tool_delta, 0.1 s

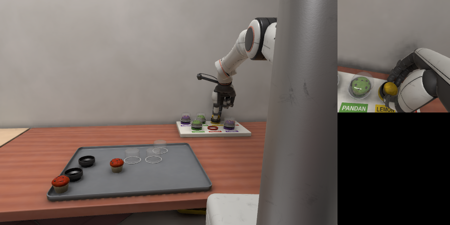R 247 280 1162, -7 99 7, 30 -5 95, 30, tips 22 40 176, 34 92 178, 9 91 177, -14 59 84, -30 58 76. Base. Camera 1143, 0 22 97, 100 0 0

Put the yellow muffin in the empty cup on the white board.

R500500501500500500503t500499500i500503500m500503500r500500500l500499501 B500500500
